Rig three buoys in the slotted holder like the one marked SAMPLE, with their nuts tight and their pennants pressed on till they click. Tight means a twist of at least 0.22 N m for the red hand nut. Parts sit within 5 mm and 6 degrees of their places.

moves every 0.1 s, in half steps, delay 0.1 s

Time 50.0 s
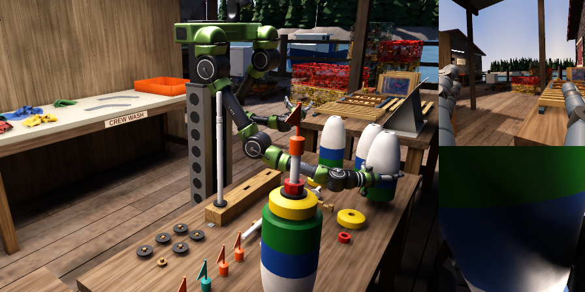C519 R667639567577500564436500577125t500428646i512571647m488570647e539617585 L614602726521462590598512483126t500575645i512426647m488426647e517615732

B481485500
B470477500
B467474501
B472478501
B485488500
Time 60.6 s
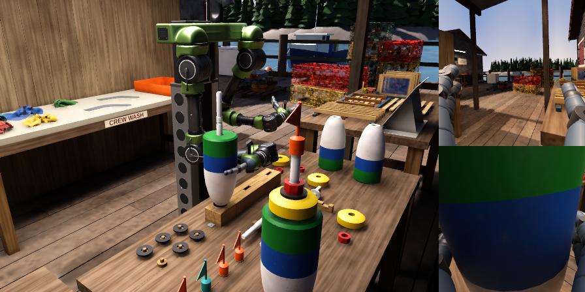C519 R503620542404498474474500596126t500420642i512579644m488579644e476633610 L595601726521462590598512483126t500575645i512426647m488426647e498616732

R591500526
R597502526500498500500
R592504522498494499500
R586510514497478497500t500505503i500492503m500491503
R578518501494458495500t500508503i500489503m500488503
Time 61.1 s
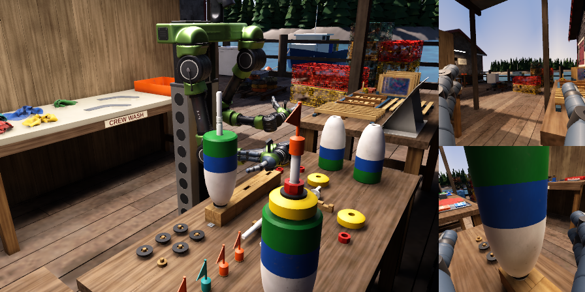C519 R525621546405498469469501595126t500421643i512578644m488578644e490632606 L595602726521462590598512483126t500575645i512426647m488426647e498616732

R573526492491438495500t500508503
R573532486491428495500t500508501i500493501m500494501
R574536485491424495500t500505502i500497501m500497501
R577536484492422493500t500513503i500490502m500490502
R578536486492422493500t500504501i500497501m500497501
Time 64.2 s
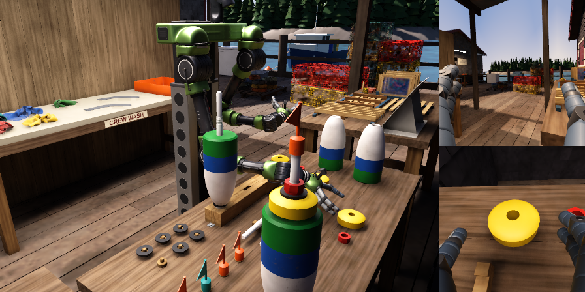C519 R615662537575550456450500414117t500432646i512566647m488567647e495630596 L595601726521462590598512483126t500575645i512426647m488426647e498616732

R542554476t500505500i500496500m500495500
R538548477i500496500m500495500
R530538481t500504500i500496500m500495500
R522528487t500504500i500496500m500495500
R512516492t500504500i500496500m500495500
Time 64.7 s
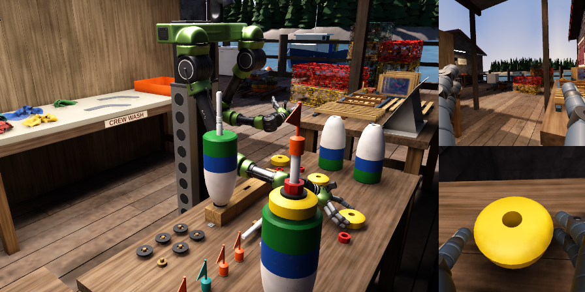C519 R624673532575550456450500414104t500439646i512561647m488559647e504626590 L595601726521462590598512483126t500575645i512426647m488426647e498616732

Rt500504500i500496500m500495500
Rt500504500i500496500m500495500
Rt500504500i500496500m500495500
Rt500501500i500496500m500495500
Rt500499500i500501500m500499500
Rt500507501i500496501m500494501
R499498502500498500500t500515501i500492501m500490501
Rt500520500i500486501m500485501
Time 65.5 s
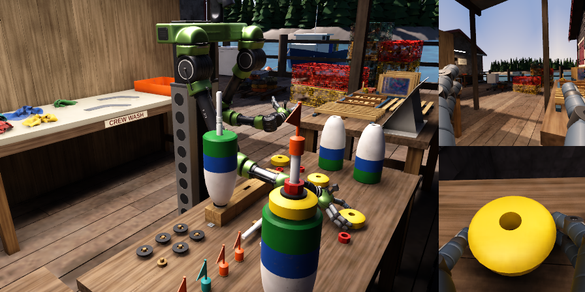C519 R624674532575550456450500414095t500443646i512556647m488556646e505626589 L595601726521462590598512483126t500575645i512426647m488426647e498616732

R499494502500500500500m500484501
R499470502i500485500m500483501
R498440499
R495416493494502498500
R490406484487502497500
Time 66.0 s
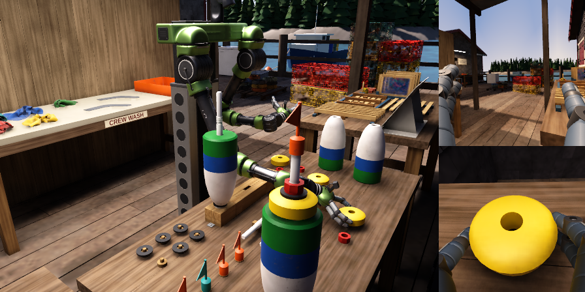C519 R624668532575550456450499413093t500445645i512555647m488555647e504626590 L595601726521462590598512483126t500575645i512426647m488426647e498616732

R484394473476504495500
R479382463467504495500
R476372458461506496500
R476368458460508494500
R476374461461508496500
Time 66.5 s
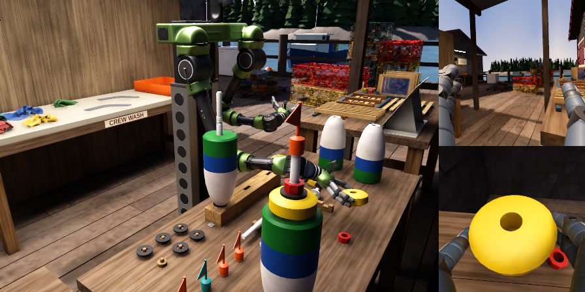C519 R620642524575537444447482417093t500445645i512554647m488555647e500628591 L595601726521462590598512483126t500575645i512426647m488426647e498616732

R478386465464508496500
R480404472471506496500
R483426477479504497500
R488454487486502498500
R494478495493502499500
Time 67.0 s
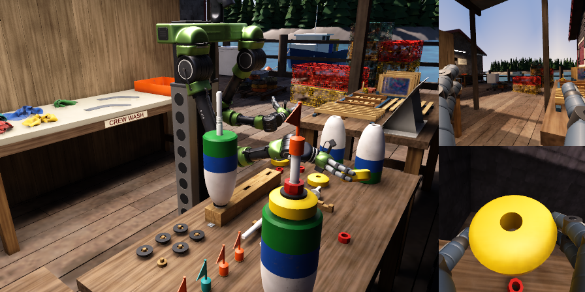C519 R616619517573521434443465426093t500445645i512554647m488555647e500627590 L595601726521462590598512483126t500575645i512426647m488426647e498616732

hold
hold
hold
hold
B495500500
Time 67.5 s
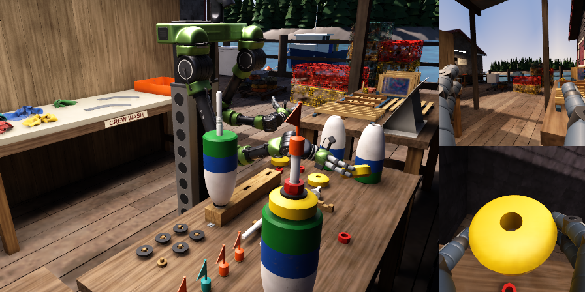C519 R616618516572519434442464427093t500445645i512554647m488555647e500628591 L595601726521462590598512483126t500575645i512426647m488426647e498616732

B485500500
B474500500
B464500500
B455500500
B447501500
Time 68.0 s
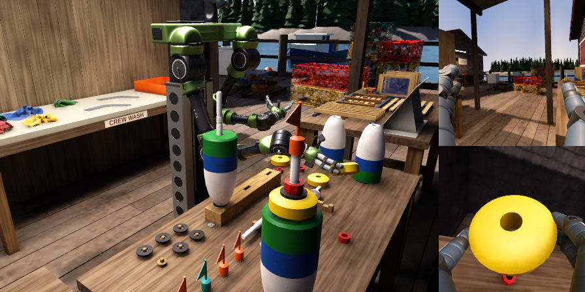C519 R604618526572519434442464427093t500445645i512554647m488555647e488628600 L583601736520462590598512483126t500575645i512426647m488426647e486615742

B441501499
B437500499
B435500500
B433500500
B434501500
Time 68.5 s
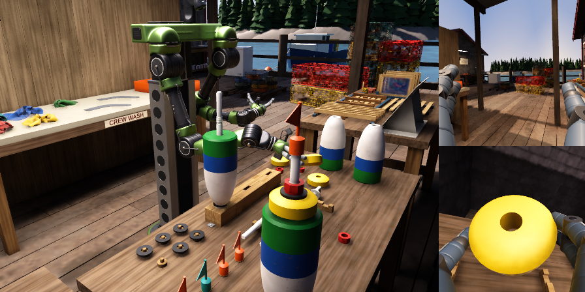C519 R576618547572519433442464427093t500445645i512554647m488555647e461628621 L556601757521462590598512483126t500575645i512426647m488426647e459615763

B436501499
B440500499
B445500500
B453500500
B461500500
